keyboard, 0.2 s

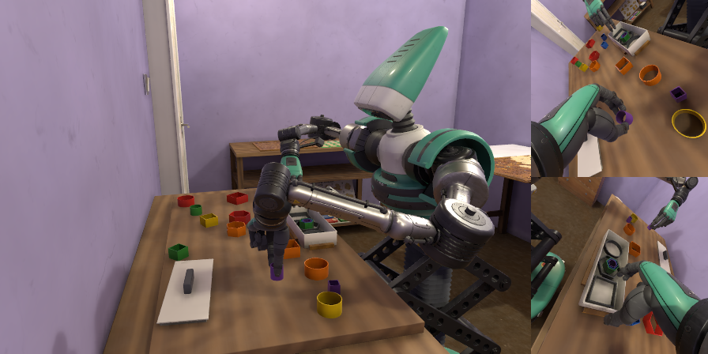R 89 363 1150, -1 100 0, -2 0 -100, 83, tips 15 -2 124, 24 96 126, 6 96 125, -10 41 66, -22 39 60. L 13 359 689, -1 100 -1, 8 -1 -100, 20, tips 15 -28 124, 24 -63 125, 7 -63 125, -10 -43 56, -22 -42 51. Base. Camera 1282, -1 24 97, 100 3 0

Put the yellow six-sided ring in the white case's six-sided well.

R> a13 w47 e7 L> d17 f1 w41 e3 x15
